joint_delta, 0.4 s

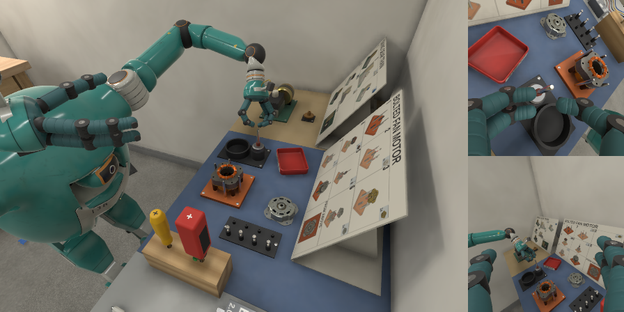R joints 91 77 -1 142 84 -55 144, 386 -55 1213, 53 84 -9, 83 -54 -16, 126, tips 0 -75 146, 12 74 147, -12 74 147. L joints 124 115 -99 107 -42 60 -121, 476 354 916, 24 -60 -76, -62 -70 35, 22, tips 0 20 129, 12 -19 131, -12 -19 130. Torso joints 349. Base. Camera 697 -286 1387, -33 68 -66, 92 39 -6

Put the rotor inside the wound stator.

L487490492514496467500499t500500500i500500500m500499500 B500500500
